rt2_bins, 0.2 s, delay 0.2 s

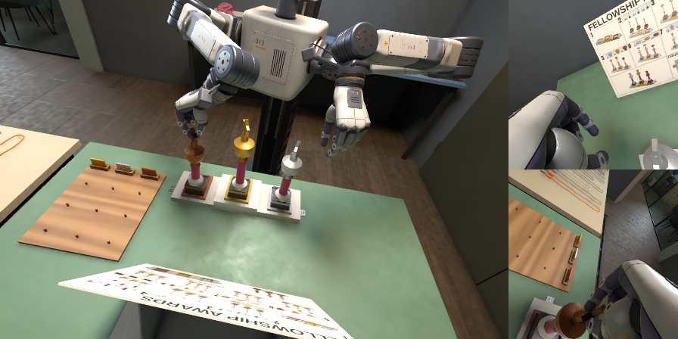R 597 7 1020, -1 0 -100, 12 -99 0, 0, tips 7 37 123, 18 54 124, 7 43 66, -10 40 58, -22 40 53. L 507 330 1073, 2 -8 -100, -80 -60 3, 11, tips 15 -29 125, 16 -65 125, 7 -43 74, -10 -40 66, -21 -39 60. Base. Camera 1009 351 1417, -67 -26 -69, -46 88 12

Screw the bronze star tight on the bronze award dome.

0 128 128 129 129 126 210 224 131 126 128 126 133 128 128 128 132 128 127 129 129 127 130 128 128 128 128 128 128 227 128 128 128 128 128 128 128 128 128 128 128 128 128 128 128 128 128 128
